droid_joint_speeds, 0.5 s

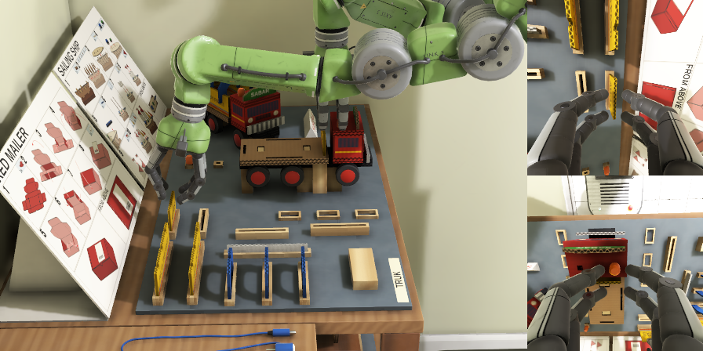R joints -31 -24 88 51 68 -158 9, 415 2 166, -1 -1 -100, 0 100 -1, 28, tips 19 -22 147, 18 23 147, -18 21 146, -18 -21 146. L joints -7 35 30 32 148 99 -24, 710 129 88, 24 0 -97, 97 -1 24, 18, tips 18 17 147, 18 -17 147, -18 -17 147, -18 17 147. Torso joints 747. Base. Camera 513 1531 833, 2 -89 -46, -100 -1 -3

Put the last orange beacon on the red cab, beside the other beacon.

[0.14, 0.22, -0.10, -0.04, -0.04, 0.00, -0.15, 0.78, 0.000, 0.000, 0.000, 0.000, 0.000, 0.000, 0.000, 0.000, 0.000, 0.000, -0.002, 0.000, 0.00, 0.01, -0.01, -0.01, 0.00, -0.01, 0.00, 0.86, 0.000, 0.000, 0.000, 0.000, 0.000, 0.000, 0.000, 0.000, 0.000, 0.000, 0.000, 0.000, 0.000, 0.000, 0.000, 0.000]
